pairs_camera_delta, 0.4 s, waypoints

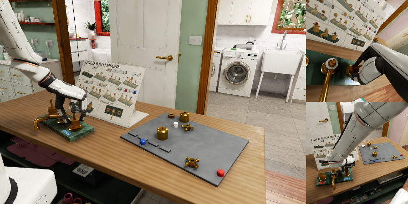R -340 72 872, -2 93 37, 86 -17 48, 21, tips 22 36 177, 22 95 179, 9 63 99, -14 59 89, -31 58 80. Base. Camera 464, 2 -93 -36

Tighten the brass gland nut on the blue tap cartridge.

position x=+0 y=+1 z=+0 rotation rx=-0.1 ry=+0.0 rz=+0.0 grip=-5 thumb thumb_x=-22 thumb_y=+5 thumb_z=+0 index index_x=+20 index_y=-5 index_z=+0 middle middle_x=+0 middle_y=+0 middle_z=+0 ring ring_x=+0 ring_y=+0 ring_z=+0 little little_x=+0 little_y=+0 little_z=+0 | base forward=+0 left=+0 turn_left=+0.0
